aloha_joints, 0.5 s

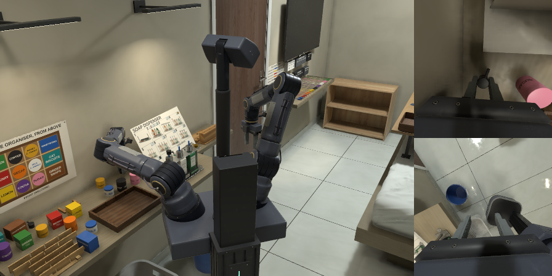R joints 8 13 5 109 -25 60 80, 401 -279 198, -1 0 -100, -94 -34 1, 55. L joints 40 69 56 55 -74 78 -40, 614 390 36, 3 2 -100, -76 -65 -3, 24. Torso joints 580. Base. Camera -1138 338 982, 88 -22 -41, -25 -97 -2
[0.692, 1.199, 0.973, 0.966, -1.292, 1.358, -0.700, 0.22, 0.138, 0.219, 0.087, 1.896, -0.428, 1.053, 1.395, 0.50, 0.580, 0.000, 0.000, 0.000]

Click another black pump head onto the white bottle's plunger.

[0.757, 0.979, 1.059, 1.297, -1.209, 1.422, -0.508, 0.00, 0.138, 0.219, 0.087, 1.896, -0.427, 1.053, 1.394, 0.50, 0.580, 0.000, 0.000, 0.000]
